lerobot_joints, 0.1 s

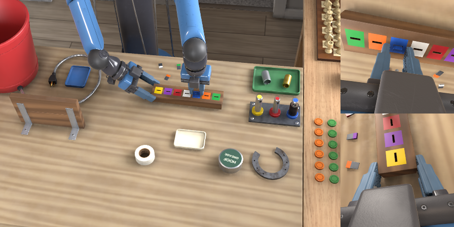R joints -22 22 40 63 -50 -96, 512 123 26, 13 78 -61, 99 -16 0, 60. L joints 7 23 60 -2 -91 -16, 533 278 49, -14 2 -99, -17 -99 0, 25. Torso joints 799. Camera 1647 279 1338, -62 -6 -79, -2 100 -5
{"right_j1.pos": -22.2, "right_j2.pos": 22.3, "right_j3.pos": 40.3, "right_j4.pos": 62.6, "right_j5.pos": -49.6, "right_j6.pos": -96.0, "right_grip.pos": 64, "left_j1.pos": 6.8, "left_j2.pos": 22.9, "left_j3.pos": 60.4, "left_j4.pos": -2.2, "left_j5.pos": -91.0, "left_j6.pos": -16.2, "left_grip.pos": 26, "t1.pos": 798.5}

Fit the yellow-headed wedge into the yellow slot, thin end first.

{"right_j1.pos": -22.3, "right_j2.pos": 22.6, "right_j3.pos": 39.4, "right_j4.pos": 62.6, "right_j5.pos": -49.4, "right_j6.pos": -96.4, "right_grip.pos": 53, "left_j1.pos": 6.8, "left_j2.pos": 23.2, "left_j3.pos": 60.2, "left_j4.pos": -2.2, "left_j5.pos": -91.0, "left_j6.pos": -16.2, "left_grip.pos": 26, "t1.pos": 798.4}
